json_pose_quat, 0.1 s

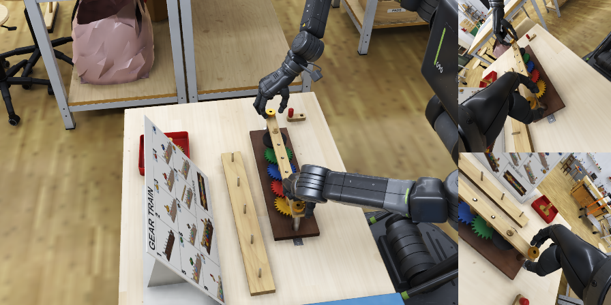R 475 -182 110, -1 -1 -100, 98 20 -1, 36, tips 15 21 124, 23 72 125, 7 72 125, -10 40 66, -22 39 59. L 463 189 106, -4 2 -100, 1 100 2, 38, tips 15 -22 124, 24 -71 125, 14 -78 126, -10 -40 65, -21 -39 59. Base. Camera 741 967 1084, -8 -71 -70, -99 13 -2
{"right": {"position": [0.475, -0.182, 0.110], "rotation": [0.000, 0.634, 0.773, -0.006], "gripper": 0.036, "thumb": [0.015, 0.021, 0.124], "index": [0.023, 0.072, 0.125], "middle": [0.007, 0.072, 0.125], "ring": [-0.010, 0.040, 0.066], "little": [-0.022, 0.039, 0.059]}, "left": {"position": [0.463, 0.189, 0.106], "rotation": [0.020, -0.004, -1.000, -0.009], "gripper": 0.038, "thumb": [0.015, -0.022, 0.124], "index": [0.024, -0.071, 0.125], "middle": [0.014, -0.078, 0.126], "ring": [-0.010, -0.040, 0.065], "little": [-0.021, -0.039, 0.059]}, "base": [0.000, 0.000, 0.000]}

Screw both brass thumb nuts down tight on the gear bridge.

{"right": {"position": [0.477, -0.184, 0.108], "rotation": [-0.003, 0.488, 0.873, -0.005], "thumb": [0.015, 0.020, 0.124], "middle": [0.007, 0.073, 0.125], "little": [-0.021, 0.039, 0.060]}, "left": {"position": [0.477, 0.187, 0.108], "rotation": [0.003, 0.191, -0.982, -0.001], "gripper": 0.033, "thumb": [0.015, -0.021, 0.124], "index": [0.024, -0.072, 0.125], "middle": [0.004, -0.067, 0.124], "ring": [-0.010, -0.040, 0.066]}, "base": [0.000, 0.000, -0.001]}
